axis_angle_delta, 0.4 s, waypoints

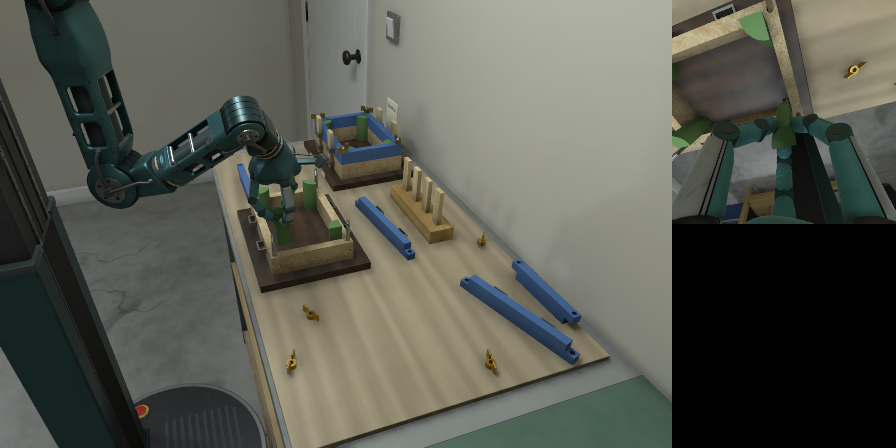R 362 -37 159, 2 0 -100, -72 -69 -1, 17, tips 0 -17 151, 14 8 151, -15 9 151. Base. Camera 216 -878 709, 25 79 -56, 95 -31 -2

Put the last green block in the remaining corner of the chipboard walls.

position: 0.0 0.0 -0.7; rotation: 0.04 -0.98 -0.22 0.2; gripper: 1.6; thumb: 0.0 2.7 -1.7; index: -3.1 -2.0 -2.5; middle: 3.0 -2.1 -2.5
base: 0.0 0.0 0.0
